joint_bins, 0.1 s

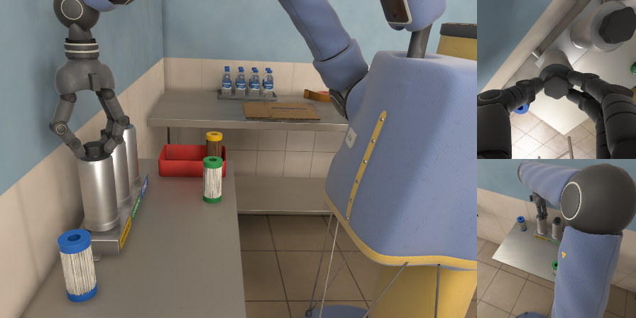R joints 144 -1 -140 90 -38 54 -35, 787 78 238, 0 0 -100, -80 -60 0, 34, tips 0 -31 176, 15 25 178, -15 26 178. Torso joints 463. Base. Camera 583 807 511, -13 -91 -39, -99 12 5

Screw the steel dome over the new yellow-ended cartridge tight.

127 128 130 126 123 129 138 26 128 136 123 128 121 125 128 121 126 128 128 128 128
